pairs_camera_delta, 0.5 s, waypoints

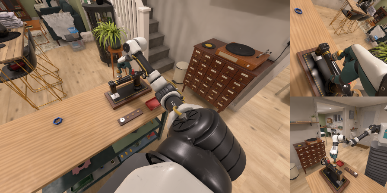R -136 -166 762, -1 66 75, -93 -28 24, 35, tips 15 11 125, 15 78 126, 6 43 74, -10 40 66, -21 39 60. Base. Head -49 49. Camera 731, 0 -66 -76

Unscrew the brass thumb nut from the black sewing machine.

position x=-17 y=-12 z=+11 rotation rx=+0.0 ry=+0.0 rz=+0.2 grip=+4 thumb thumb_x=+0 thumb_y=+0 thumb_z=+0 index index_x=-1 index_y=+9 index_z=-1 middle middle_x=+0 middle_y=+0 middle_z=+0 ring ring_x=+0 ring_y=+0 ring_z=+1 little little_x=+0 little_y=+0 little_z=+1 | base forward=+0 left=+0 turn_left=+0.0
